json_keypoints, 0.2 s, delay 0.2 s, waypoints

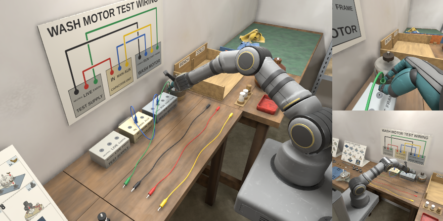R 678 -244 114, 69 1 -72, 0 -100 -1, 2, tips 12 28 104, 14 47 105, 6 37 55. Base. Camera 109 621 742, 46 -66 -60, -83 -56 0
{"arm": {"points": [595.1, -244.2, 200.8, 678.4, -232.6, 114.5, 678.4, -254.6, 114.3], "thumb": [11.7, 27.6, 104.3], "index": [13.6, 47.2, 105.5], "middle": [5.5, 37.4, 54.8]}, "base": [0.0, 0.0, 0.000]}

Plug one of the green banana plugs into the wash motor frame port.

{"arm": {"points": [606.4, -244.0, 186.5, 689.9, -233.4, 100.5, 689.9, -253.4, 100.3], "thumb": [13.7, 33.8, 103.2], "index": [14.4, 42.1, 104.5], "middle": [5.5, 37.3, 54.5]}, "base": [0.3, -0.8, 0.000]}
